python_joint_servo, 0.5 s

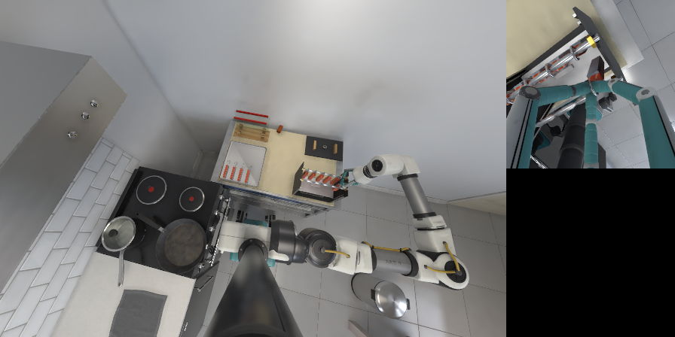R joints 97 96 -95 112 -86 90 -5, 352 -442 243, 2 8 -100, -93 -36 -5, 0, tips 0 -4 199, 4 2 200, -5 4 200. Torso joints 493. Camera 29 -5 1132, 36 6 -93, 14 -99 -1
arm.servo_j([1.695, 1.675, -1.659, 1.953, -1.503, 1.567, -0.091])
arm.gripper.move(0.000)
arm.move_thumb(0.000, -0.004, 0.199)
arm.move_index(0.004, 0.002, 0.200)
arm.move_middle(-0.005, 0.004, 0.200)
torso.move(0.493)

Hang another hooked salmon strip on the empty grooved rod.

arm.servo_j([1.677, 1.719, -1.668, 1.991, -1.506, 1.543, -0.099])
arm.move_thumb(0.000, 0.002, 0.197)
arm.move_index(-0.004, -0.002, 0.197)
arm.move_middle(0.003, -0.002, 0.197)
